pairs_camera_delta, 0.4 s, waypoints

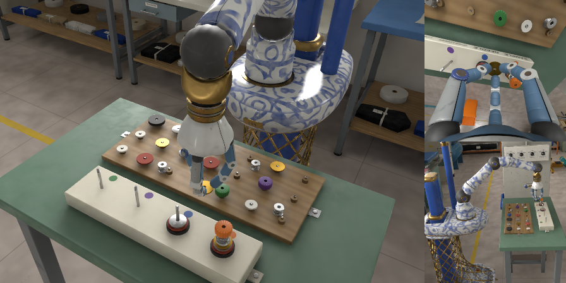R -13 72 706, -2 78 62, 67 47 -57, 17, tips 0 -16 147, 15 9 147, -14 8 147. Base. Camera 1498, 2 -79 -62

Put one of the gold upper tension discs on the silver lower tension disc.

position x=-47 y=+22 z=-16 rotation rx=-0.5 ry=-0.1 rz=+0.2 grip=-15 thumb thumb_x=+0 thumb_y=+16 thumb_z=-8 index index_x=-20 index_y=-12 index_z=-13 middle middle_x=+20 middle_y=-11 middle_z=-13 | base forward=+0 left=+0 turn_left=+0.0
